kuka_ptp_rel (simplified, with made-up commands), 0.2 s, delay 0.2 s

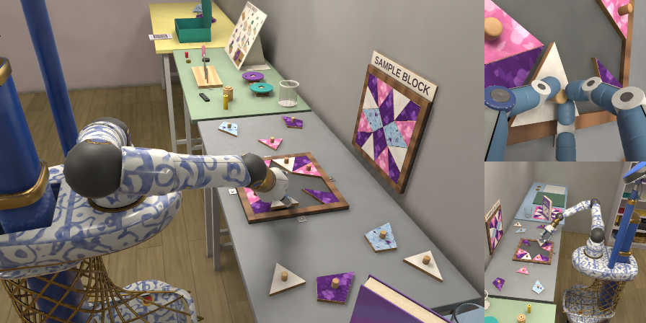R joints 94 68 78 124 -47 27 19, 495 -101 53, 53 49 -70, 85 -39 36, 10, tips 0 -14 147, 8 5 143, -13 8 147. Torso joints 499. Base. Camera 166 -861 685, 23 81 -55, 97 -26 2

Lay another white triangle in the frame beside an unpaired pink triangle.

PTP_REL {A1 -0.47, A2 -0.72, A3 -0.77, A4 0.06, A5 -0.13, A6 -0.70, A7 0.91}
GRIP(0.0)
